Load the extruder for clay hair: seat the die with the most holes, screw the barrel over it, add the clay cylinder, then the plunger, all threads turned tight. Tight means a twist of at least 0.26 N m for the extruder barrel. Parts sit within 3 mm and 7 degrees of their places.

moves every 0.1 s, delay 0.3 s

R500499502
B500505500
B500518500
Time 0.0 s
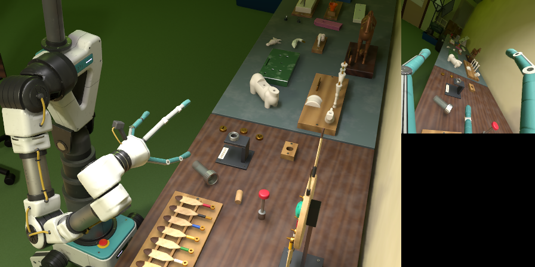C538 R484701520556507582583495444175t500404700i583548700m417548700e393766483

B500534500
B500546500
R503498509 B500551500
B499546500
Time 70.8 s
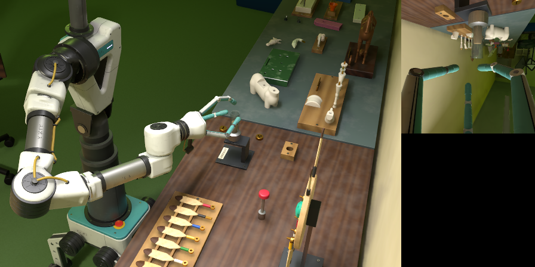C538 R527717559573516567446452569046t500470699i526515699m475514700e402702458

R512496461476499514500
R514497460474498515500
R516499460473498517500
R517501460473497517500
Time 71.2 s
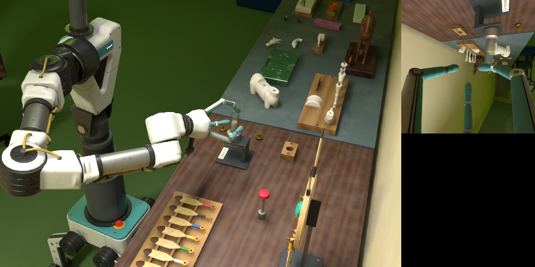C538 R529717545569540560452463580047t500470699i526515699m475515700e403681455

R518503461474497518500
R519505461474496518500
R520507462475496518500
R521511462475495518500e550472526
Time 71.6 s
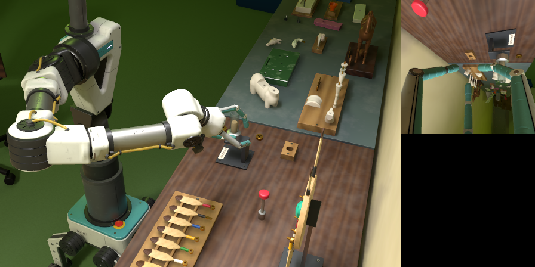C538 R533718531560565547454479586047t500470699i526515699m475515700e412665458

R522515463477495518500
R522520466479495517500
R520525473483496515500
R516527481487497511500
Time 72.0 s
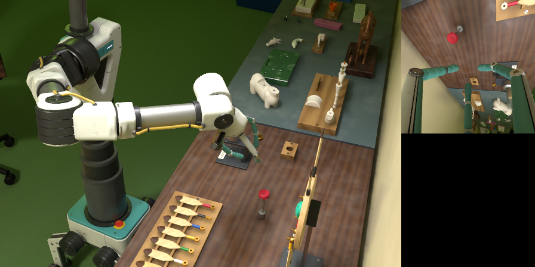C538 R540723513538589523452498588047t500470699i526515699m475515700e429654466

R510522490492498507500
R504515496495499503500
R501507499
hold
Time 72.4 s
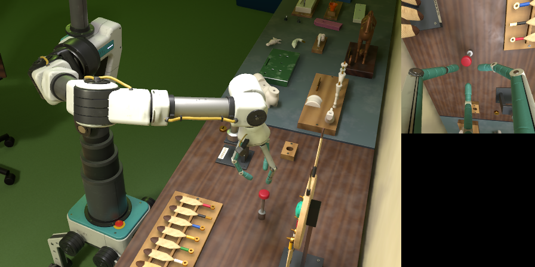C538 R546732501519598505446507584047t500470699i526515699m475515700e446651476

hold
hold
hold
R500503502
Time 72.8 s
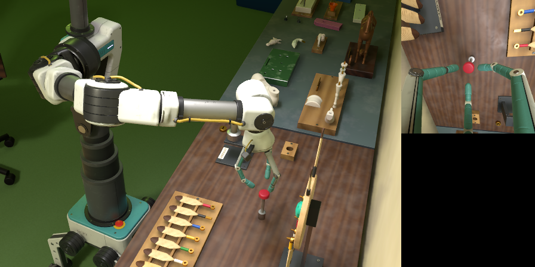C538 R547737499517599501445509583047t500470699i526515699m475515700e449652478

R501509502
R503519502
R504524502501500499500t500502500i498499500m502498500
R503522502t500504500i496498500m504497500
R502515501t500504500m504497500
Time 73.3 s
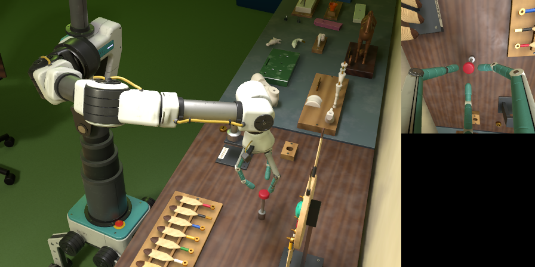C538 R548738499517599501445509583047t500470699i526515699m475515700e450653478

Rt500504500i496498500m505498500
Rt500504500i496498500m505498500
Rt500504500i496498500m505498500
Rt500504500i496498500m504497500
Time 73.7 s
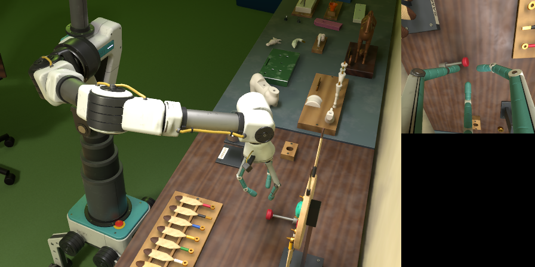C538 R549746500517598502445508583039t500474699i523514699m478512700e451657477

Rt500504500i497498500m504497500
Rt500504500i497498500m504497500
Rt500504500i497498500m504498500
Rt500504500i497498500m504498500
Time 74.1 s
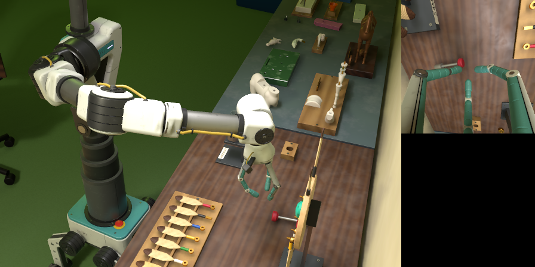C538 R549747500518598502446508583030t500478699i519511699m483510700e451657477

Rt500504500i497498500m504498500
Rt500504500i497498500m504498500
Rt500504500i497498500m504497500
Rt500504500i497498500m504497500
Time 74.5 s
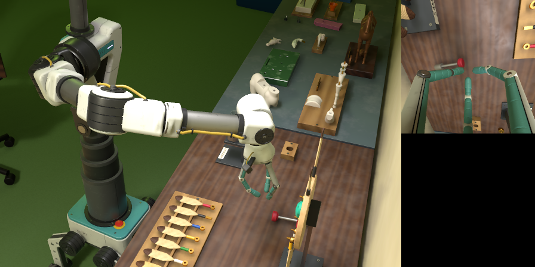C538 R549747500518598502446508583020t500483699i515509699m488507700e451657477

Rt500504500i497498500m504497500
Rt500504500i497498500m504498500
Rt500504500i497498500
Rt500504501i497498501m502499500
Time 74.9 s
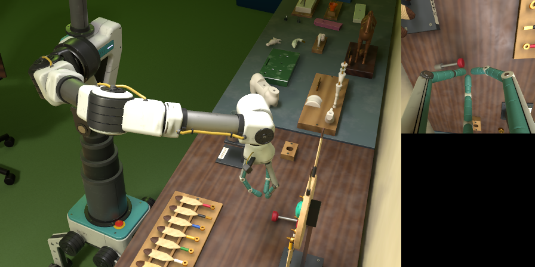C538 R549747500518598502446508583009t500488699i512507699m493504700e451657477

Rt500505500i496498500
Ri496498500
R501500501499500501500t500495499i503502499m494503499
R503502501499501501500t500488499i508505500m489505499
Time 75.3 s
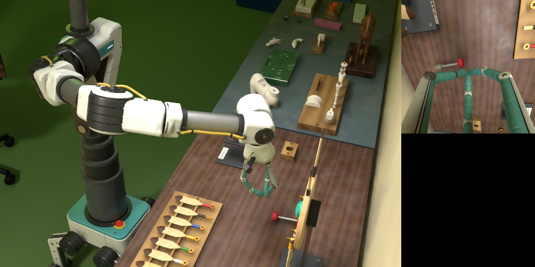C538 R549747500518598502446508583001t500493700i508504699m496503700e451657477

R509505502498503503500t500484499i513507499m485508499
R516509503496507507500t500486500i512507500m487507500
R523513504492511511500
R527515505489515513500
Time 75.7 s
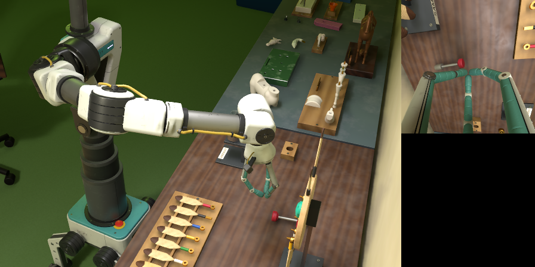C538 R550747499517599501446509584009t500489699i509506699m491505700e452658478

R525516506488516513500
R519516504489515511500
R512515502491511508500
R505511500494507505500
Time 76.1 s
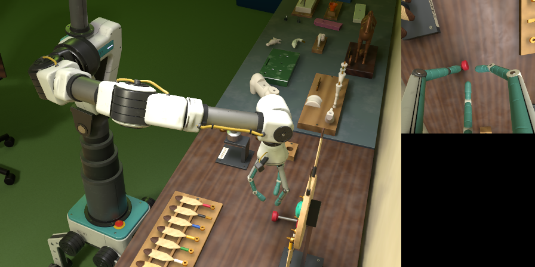C538 R556752499505600492455509589037t500475699i521512699m478512700e466661490

R501506500
R499502500498502501500
hold
hold
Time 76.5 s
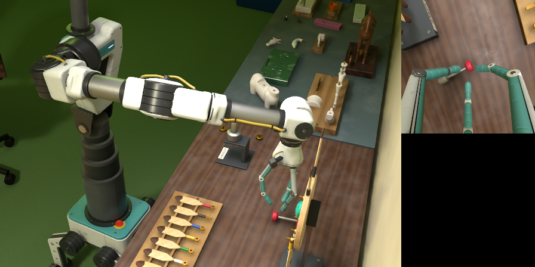C538 R561757499492598482467515593037t500475699i521512699m478512700e478669506

hold
R498504501
R498510500
R497519498
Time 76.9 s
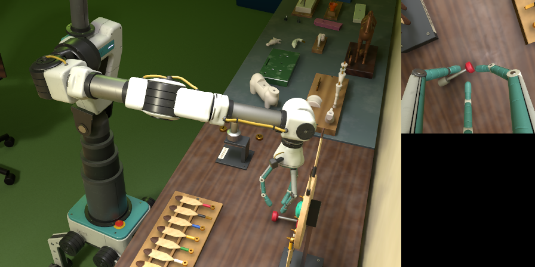C538 R561758499490598480469516594037t500475699i521512699m478512700e479670507

R497524497501500499500t500502500i498499500m503499500
R496521497t500505500i496498500m505498500
R497514498
R498506500t500505500i496498500m504497500
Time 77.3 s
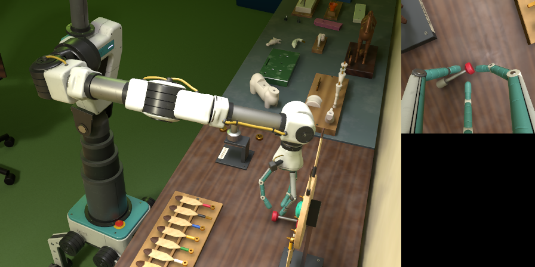C538 R560760499490598480469516594037t500475699i521512699m478512700e479671507

R499502501t500505500i496498500m504497500
Rt500505500i496498500m504497500
Rt500505500i496498500m505497500
Rt500499500i500499500m505497500
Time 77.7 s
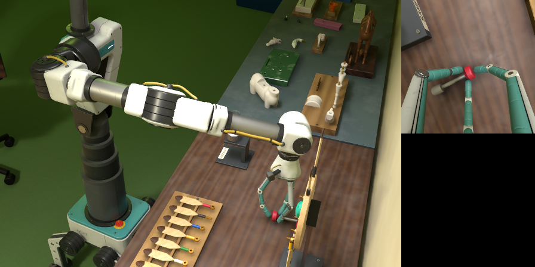C538 R560768497491598481469515594027t500480699i517510699m483510700e479675506

Rt500504499i495496498m506497498
Rt500510496i487492494m512493494
Rt500513496i483492494m513493494
hold
